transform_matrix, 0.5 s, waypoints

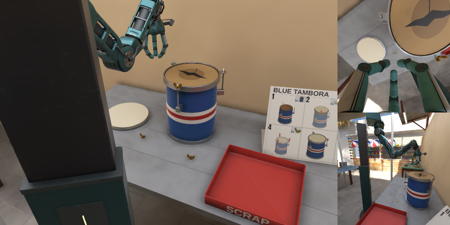R 478 -277 390, -4 0 -100, -100 7 4, 20, tips 0 -19 153, 16 9 152, -16 9 153. Base. Camera -645 -173 831, 83 -11 -55, -16 -99 -4
matrix: -0.073 -0.996 -0.043 0.478 -0.997 0.073 -0.001 -0.277 0.004 0.043 -0.999 0.390; gripper: 0.020; thumb: 0.000 -0.019 0.153; index: 0.016 0.009 0.152; middle: -0.016 0.009 0.153
base: 0.000 0.000 0.000

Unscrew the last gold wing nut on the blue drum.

matrix: -0.073 -0.997 -0.037 0.474 -0.997 0.073 0.000 -0.278 0.003 0.037 -0.999 0.391; index: 0.016 0.010 0.153
base: -0.131 0.006 -0.097
